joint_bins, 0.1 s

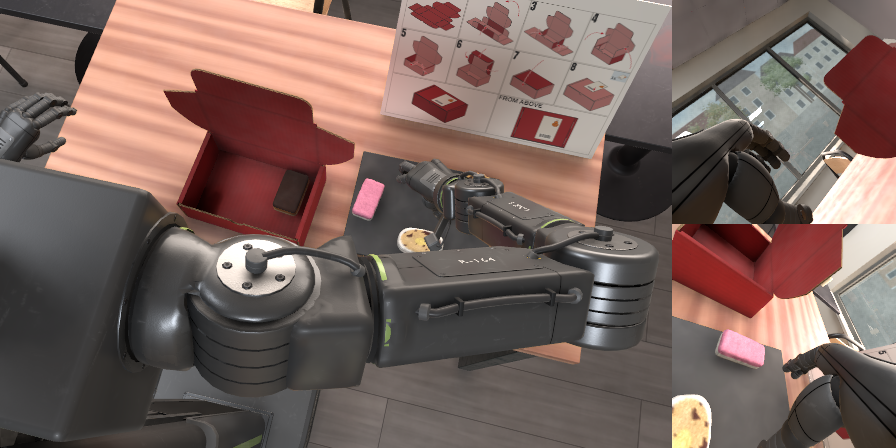R joints 57 70 -115 92 -8 5 58, 387 -351 888, 9 -8 -99, 61 79 0, 81, tips 12 -10 103, 20 88 105, 5 90 105, -8 33 55, -18 33 50. L joints -48 36 1 121 0 14 20, 330 231 1014, 66 -25 -70, -62 34 -71, 48, tips 13 -9 104, 17 -69 106, 3 -70 105, -10 -70 102, -23 -72 92. Torso joints 927. Base. Camera 25 -288 1812, 29 7 -95, 22 -98 -1

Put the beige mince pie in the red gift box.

120 124 140 107 118 143 139 255 128 128 128 128 128 128 128 128 128 128 128 128 128 128 128 128 128 128 128 128 128 128 151 128 128 128 128 128 128 128 128 128 128 128 128 128 128 128 128 128 128 128
